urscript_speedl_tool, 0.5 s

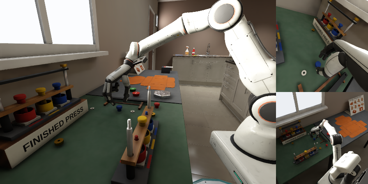R -103 278 666, 6 99 -12, -90 0 -43, 44, tips 21 34 176, 34 100 178, 9 99 178, -14 57 93, -31 55 84. Base. Camera 337, 0 33 95, 100 0 0

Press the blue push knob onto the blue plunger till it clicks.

speedl(in_tool([0.002, 0.000, 0.006, 0.00, 0.00, 0.00]), a=5)
rq_move(172)
set_thumb([0.000, 0.000, 0.000])
set_index([0.000, 0.000, 0.000])
set_middle([0.000, 0.000, 0.000])
set_ring([0.000, 0.000, 0.000])
set_little([0.000, 0.000, 0.000])
set_base([0.000, 0.000, 0.000])
